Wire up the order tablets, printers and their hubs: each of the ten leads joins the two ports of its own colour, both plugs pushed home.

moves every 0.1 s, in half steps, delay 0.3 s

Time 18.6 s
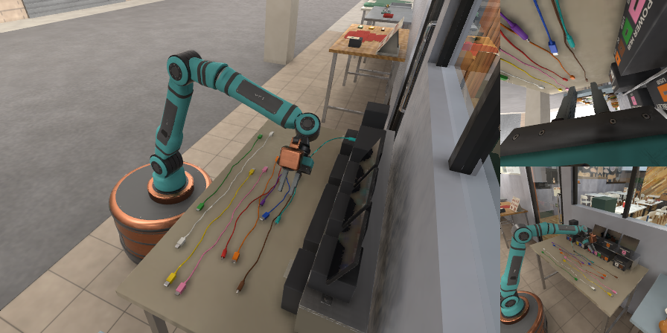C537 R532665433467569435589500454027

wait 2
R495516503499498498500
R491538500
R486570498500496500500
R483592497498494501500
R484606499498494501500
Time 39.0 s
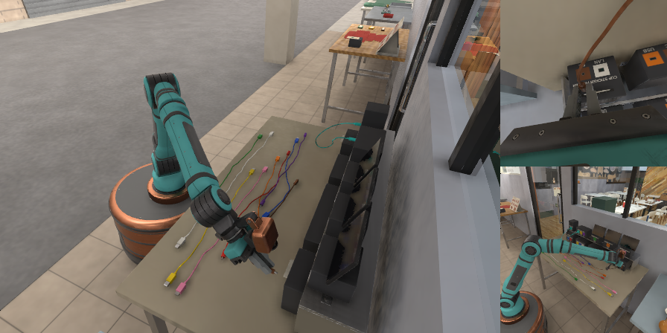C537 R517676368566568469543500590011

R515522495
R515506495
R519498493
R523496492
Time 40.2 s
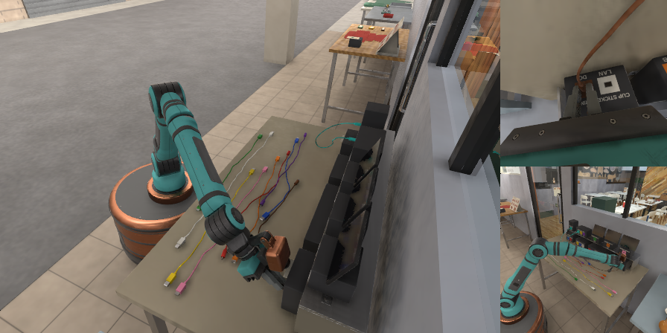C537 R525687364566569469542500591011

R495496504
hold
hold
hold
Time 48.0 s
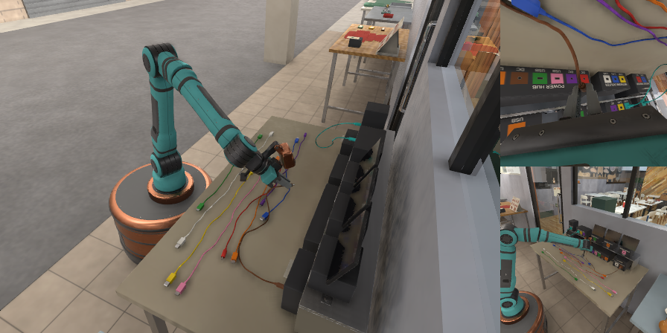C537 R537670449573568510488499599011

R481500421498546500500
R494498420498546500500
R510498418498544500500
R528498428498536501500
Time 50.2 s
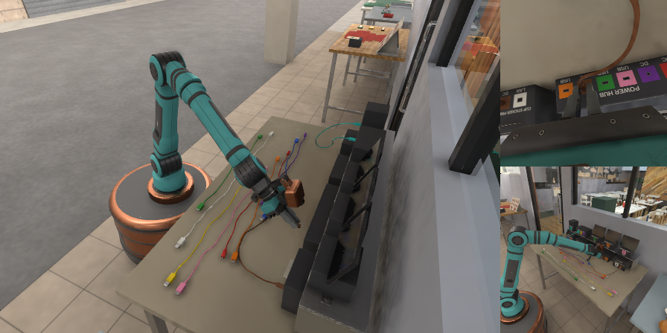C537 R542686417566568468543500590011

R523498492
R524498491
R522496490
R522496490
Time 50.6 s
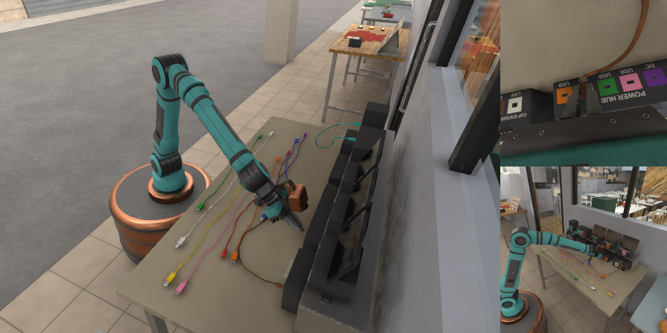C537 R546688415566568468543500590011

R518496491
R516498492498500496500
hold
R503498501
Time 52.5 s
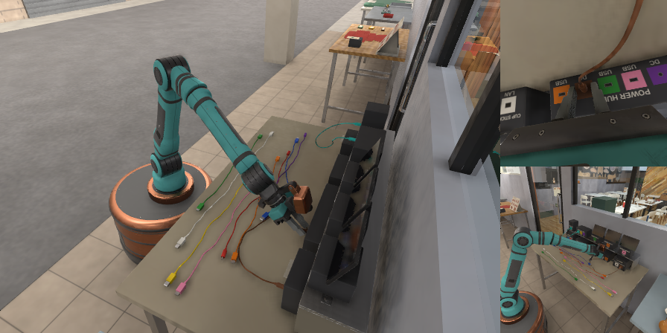C537 R548688414567568468543500590027

R449448536500530500500
R448454543500536500500
R458466543500538500500
R471482539499538503500
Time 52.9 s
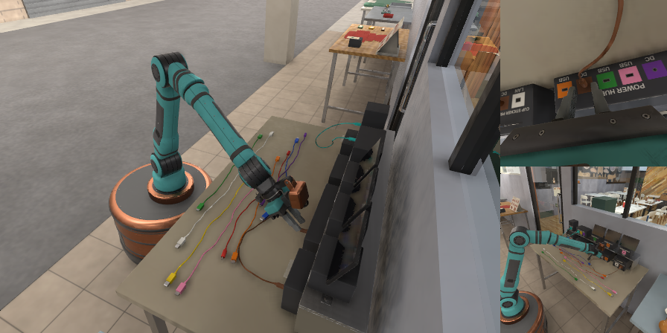C537 R544683416564568464549500587027

R478490537500538503500
R479490537500536500500
R478488538500536500500
R476488538500538500500
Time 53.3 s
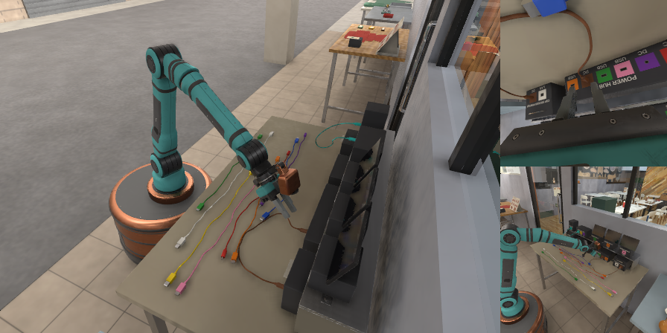C537 R536678424552568449570500572027

R477488541500542500500
R474488543500544500500
R474488545498546499500
R472488546497546501500
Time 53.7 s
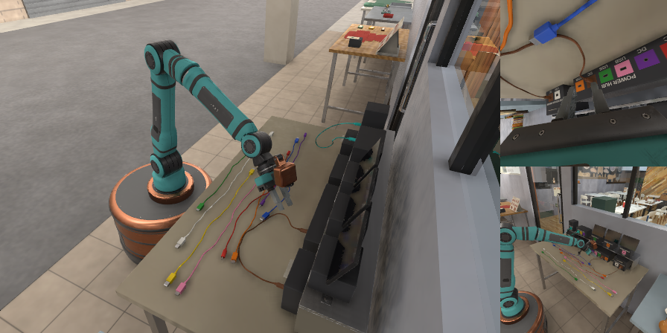C537 R532677431539568438584500554027

R472490547498548499500
R474492548500548500500
R471494548500546500500
R472494547500546500500
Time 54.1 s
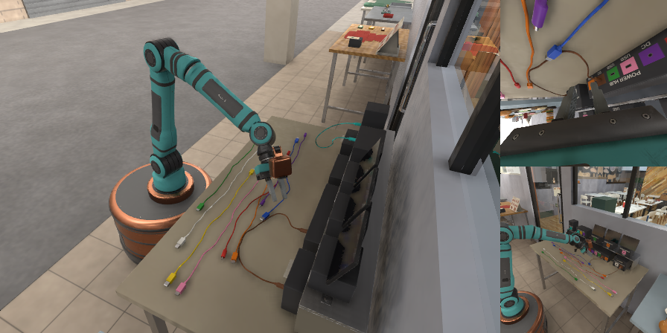C537 R528675439520568429596500528027

R473496549500546500500
R475496548502548500500
R474498548502546502500
R474498548502546502500
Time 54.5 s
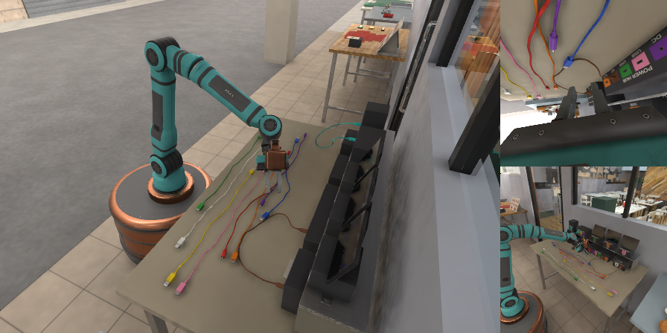C537 R523675447500568426600500500027

R473500547500542502500
R478498538500534500500
R485498527500524500500
R492498513500514500500
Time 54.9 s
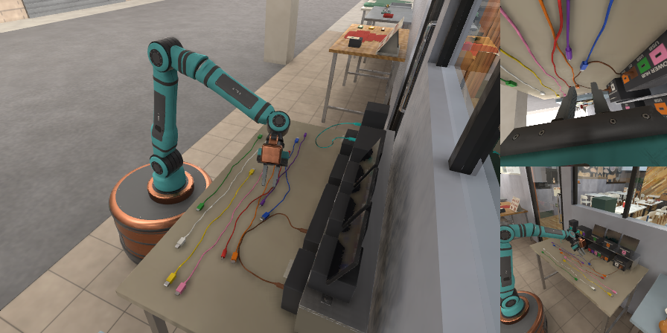C537 R519675456479568429596500472027

R497498508
hold
hold
hold
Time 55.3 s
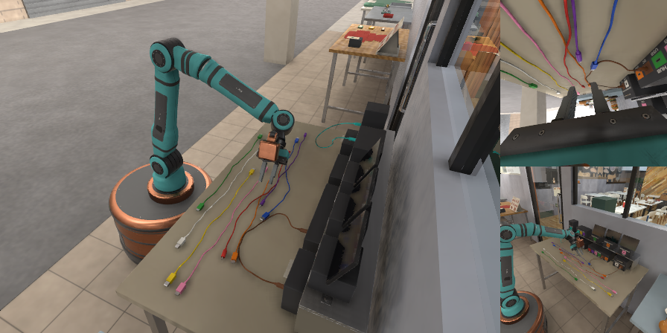C537 R517675459472568432592500461027

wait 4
R498498501
hold
hold
R498498501
hold
hold
R498500501
R495516493502504499500
R492538486502508499500
R491568478502510499500
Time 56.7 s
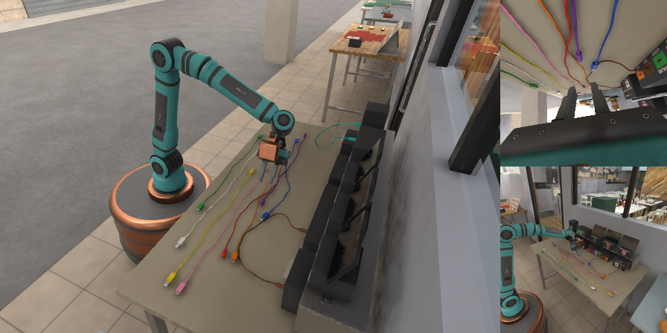C537 R517675459472568432592500461027

R490586476500510500500
R490582483500508500500
R494564492
R497534499
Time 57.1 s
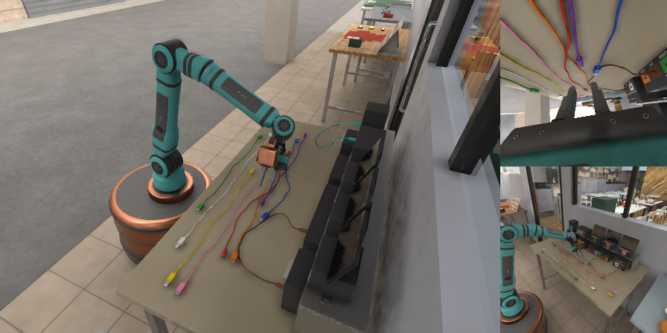C537 R516683456469568434590500457027

R499512503
hold
hold
hold
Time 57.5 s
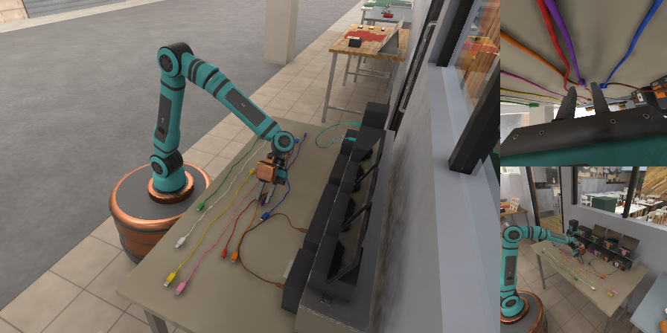C537 R515694454467568435589500455027

hold
R498498501500500500473
hold
hold
hold
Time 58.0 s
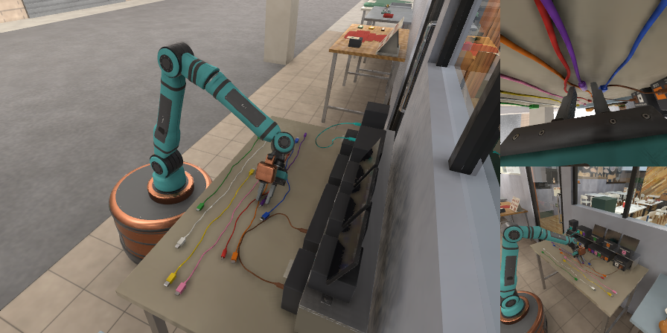C537 R515694454467568435589500455017

R499486503500498500500
R501464502500494500500
R505444502499484498500
R512436501499470498500
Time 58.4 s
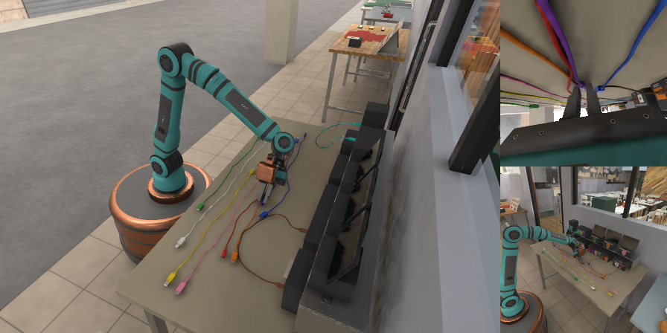C537 R515694454467569435589501455011

R518444501499460498500
R522456502500456500500
R526466502500454500500
R527470502500454500500
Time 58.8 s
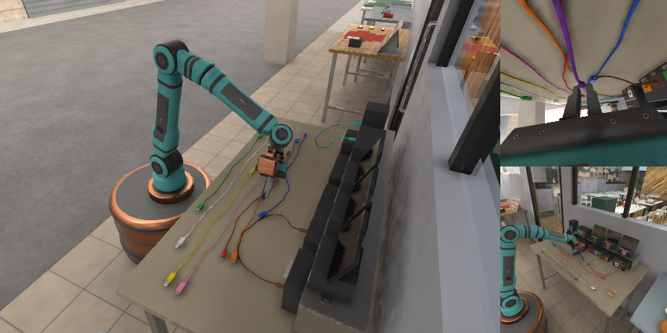C537 R517684454477569431595500469011

R527470501500454498500
R526472501500454498500
R526472501498454498500
R526472501498454498500
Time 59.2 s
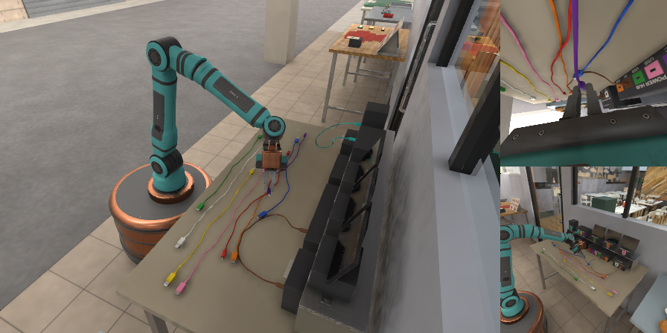C537 R521680454495569428600501494011

R526474501500454498500
R526474501500454498500
R529478501500454500500
R531482502500454500500
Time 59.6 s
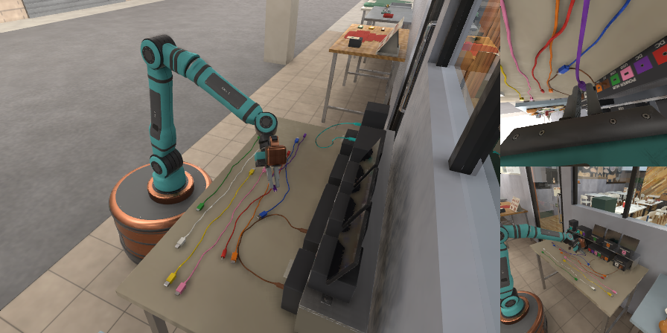C537 R527675454518568429597500525011

R532486503500454500500
R533488501501452498500
R534492502501454498500
R535494503500454497500
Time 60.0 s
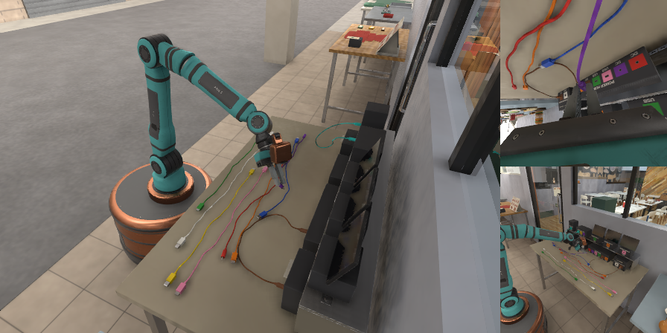C537 R532672454535569436587501549011

R534496502498456499500
R534496502499456499500
R540496499500456500500
R552496494500458500500
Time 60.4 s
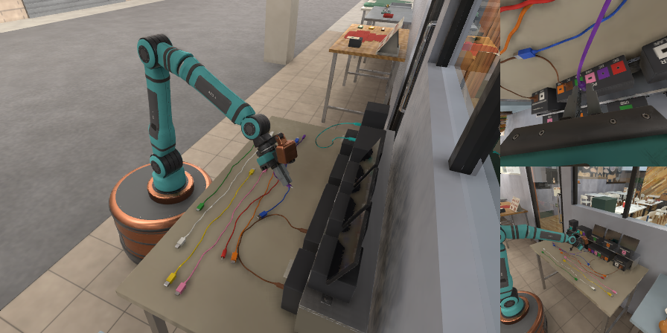C537 R538671454552569449570500571011

R561496489500464500500
R560498482499476498500
R546496484
R525496492
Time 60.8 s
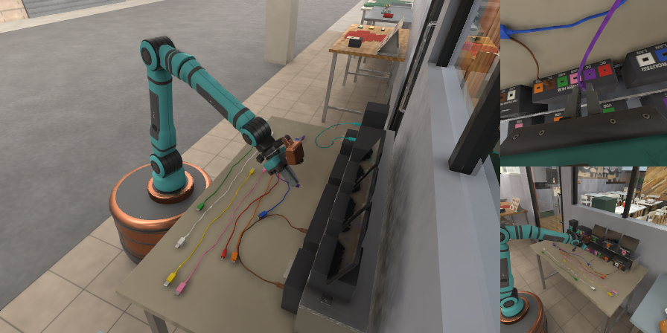C537 R547671452564569466547500588011

hold
R501496502500500500500
hold
hold
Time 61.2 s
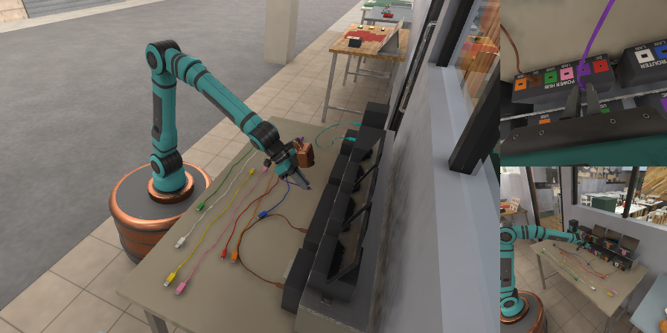C537 R554671450566568469543500590011

hold
hold
R504520498499500498500
R509544496497500495500
R513564494
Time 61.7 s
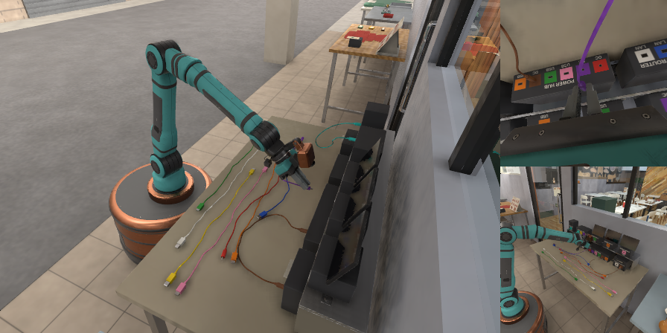C537 R554671450566568469543500590011

R514566496
R514554496
R514542496
R514522493
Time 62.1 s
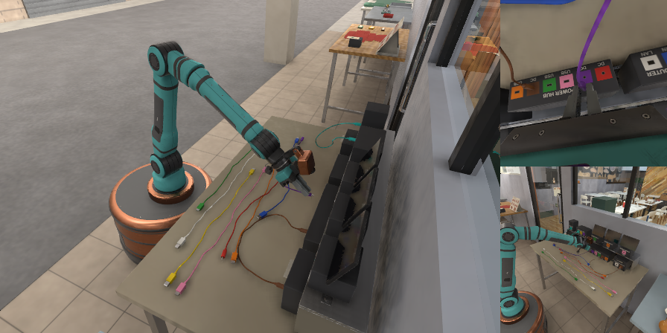C537 R556681449567567468543500590011

R515508495
R519500493
R523498492
R522496490
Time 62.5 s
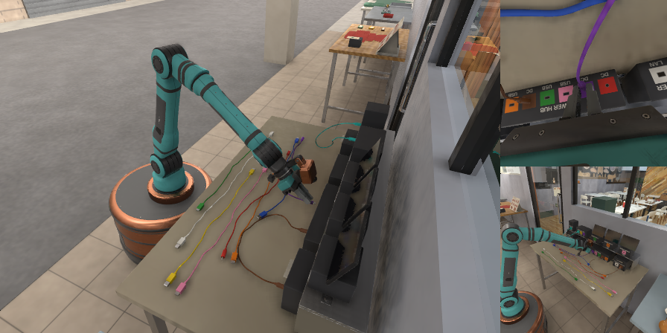C537 R558687447567567468543500590011

R522496490
R520496491
R518496492
hold
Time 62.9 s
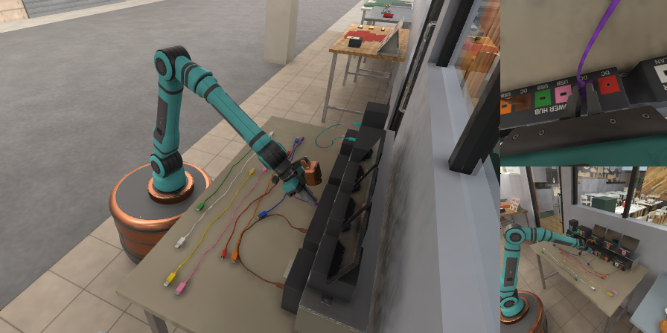C537 R562687446567567469543500590011

hold
R504498498
R496498502
hold
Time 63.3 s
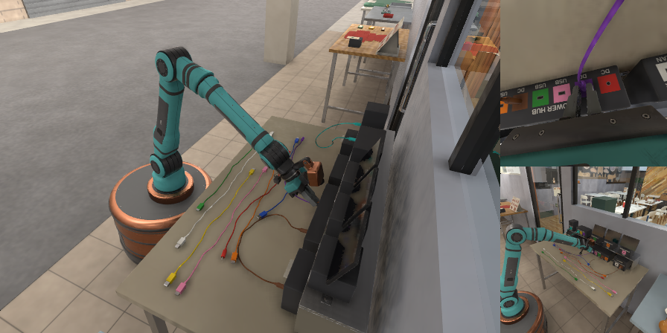C537 R563687445567568469543499590011

hold
R496496502
hold
hold
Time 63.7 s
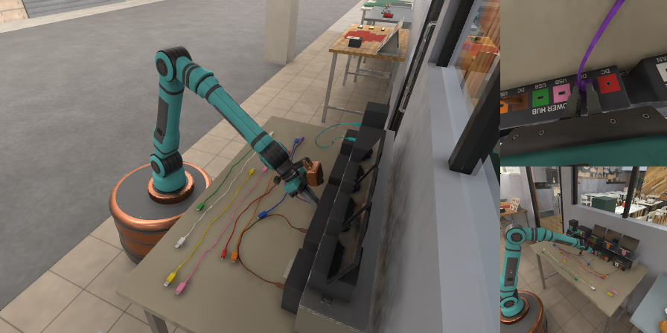C537 R563687445567567468543500590011

hold
hold
R496496502500500500515
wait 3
R492490506
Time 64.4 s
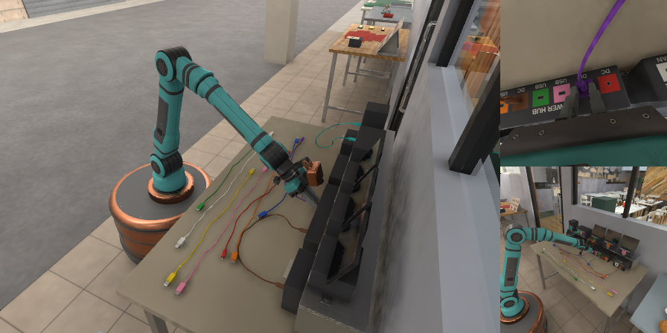C537 R563687445567567468543500590026

R477476513
R457452520500498500500
R437430530500494500500
R422412536500488500500
R416408543500480500500
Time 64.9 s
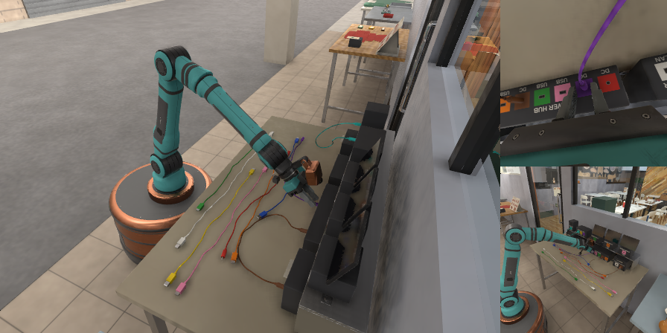C537 R562686446567567468543500590026

R419408550500470500500
R431414564500464500500
R452430582500458500500
R478452600500456500500
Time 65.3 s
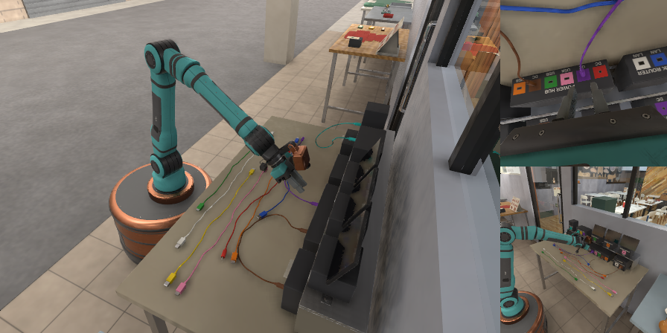C537 R549672452569567473537500593026

R505476613500454502500
R525492622500454502500
R534502626500452502500
R538506628502452500500
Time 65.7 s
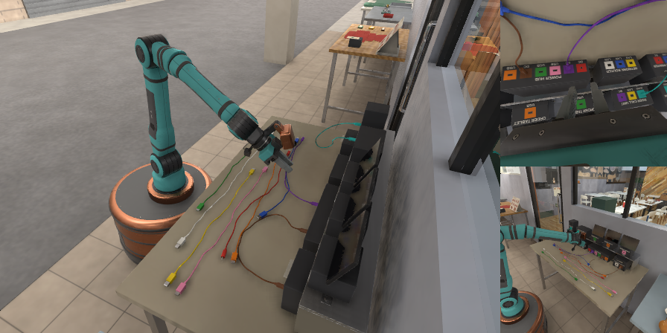C537 R540659467574567492510500599026

R538508629502452500500
R537506629502454500500
R537506629500454500500
R539506629500454500500
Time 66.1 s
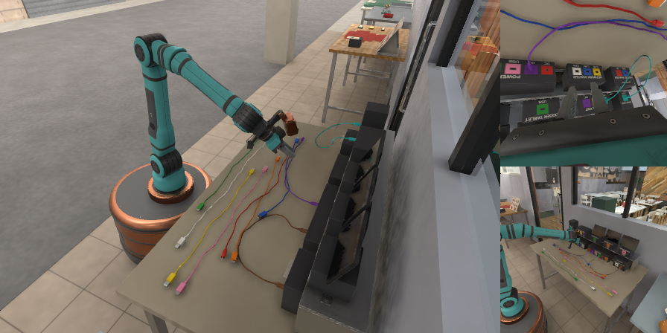C537 R545659489573567513482500598026

R539508630502452501500
R540508628502452501500
R537508628502452501500
R538506629500454500500
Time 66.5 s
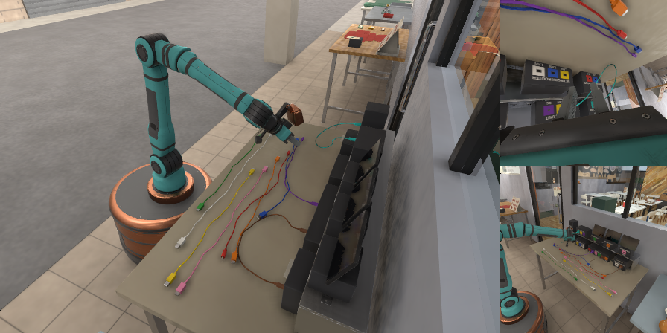C537 R552661512566568533455501589026

R538506629500454500500
R539506629502454501500
R537508627501454501500
R535508623501454502500
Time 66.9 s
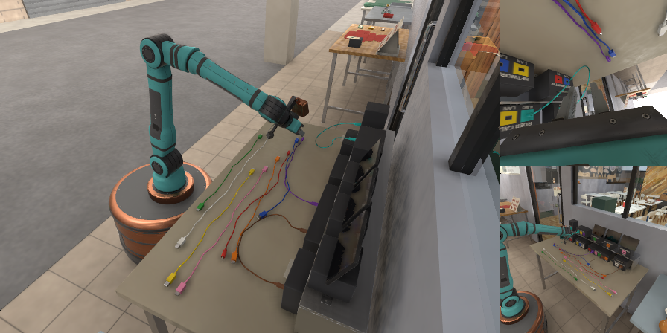C537 R559662534554568550432500573026

R532506609502460499500
R525504584502468499500
R514502554502480499500
R507500528500490500500
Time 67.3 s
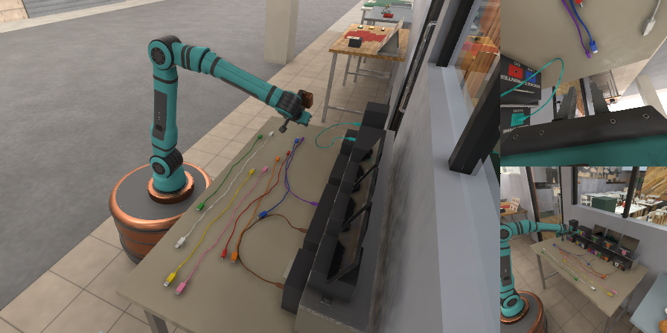C537 R565664556538568563414500552026

hold
hold
hold
hold
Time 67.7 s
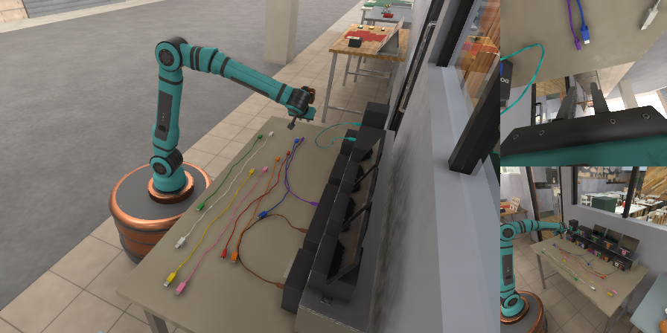C537 R568664565530568567409500541026

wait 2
R501516506500500500495
R505536515500502500500
R510566526500504500500
R513586534500506500500
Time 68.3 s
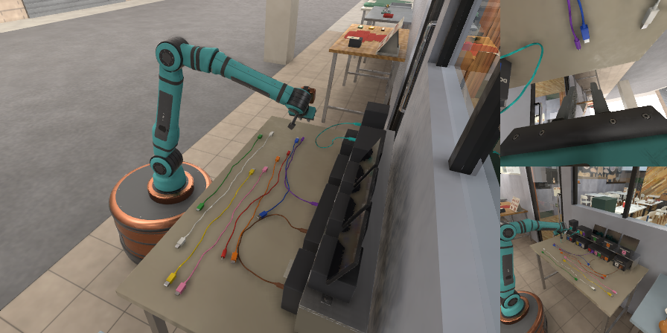C537 R568665565530568567409500541026

R512598536500506500500
R512598534
R507580523499504498500
R504560513
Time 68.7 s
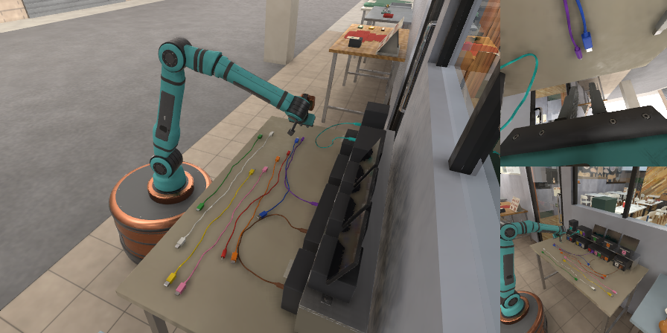C537 R571679571532568566410500544021

R498538505
R499528503500500500500
R503516496
R504508491
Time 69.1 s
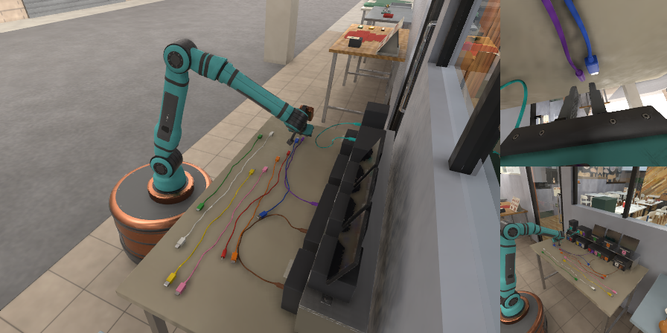C537 R572691574533568565411500545021

R501502484
R497500481
R496498482
R496496487
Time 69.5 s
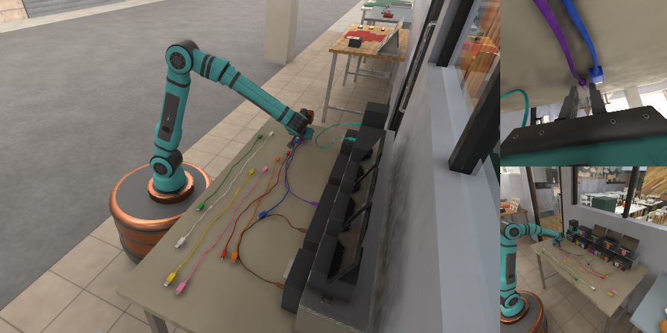C537 R573695573533568565411500545021

hold
R496496497
hold
hold
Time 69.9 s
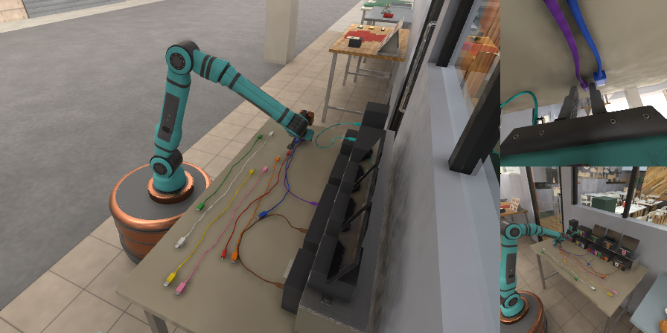C537 R572695570533568565411500545021

R498498501500500500479
hold
hold
hold
R497486499500502500500
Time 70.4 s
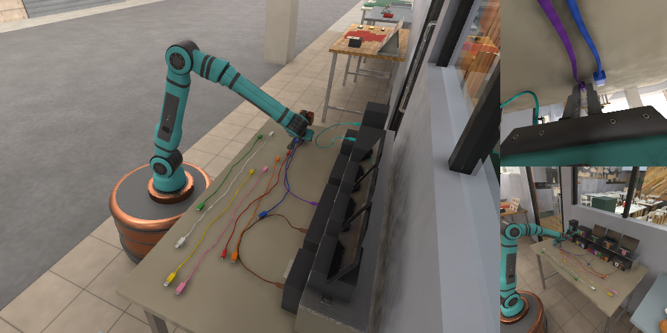C537 R572695570533568565411500545011

R497466499500504500500
R497440486500512500500
R496422466500524500500
R496416446500534500500
R495422433500542500500
